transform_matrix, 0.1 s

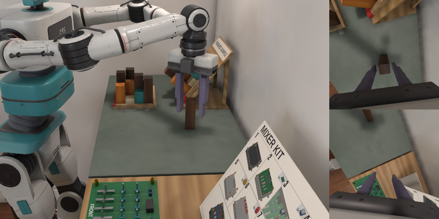R 606 -234 229, 0 0 -100, 93 -36 0, 58. L 585 98 111, 1 -12 -99, 100 9 0, 58. Camera 663 -1207 675, -12 90 -42, 99 14 1
right matrix: 0.365 0.931 0.000 0.606 0.931 -0.365 0.001 -0.234 0.000 0.000 -1.000 0.229; gripper: 0.058
left matrix: -0.087 0.996 0.012 0.585 0.988 0.088 -0.124 0.098 -0.125 0.001 -0.992 0.111; gripper: 0.058

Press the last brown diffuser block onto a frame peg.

right matrix: 0.364 0.931 0.000 0.606 0.931 -0.364 0.001 -0.234 0.000 0.000 -1.000 0.229
left matrix: -0.082 0.997 0.012 0.585 0.989 0.083 -0.124 0.098 -0.125 0.002 -0.992 0.111
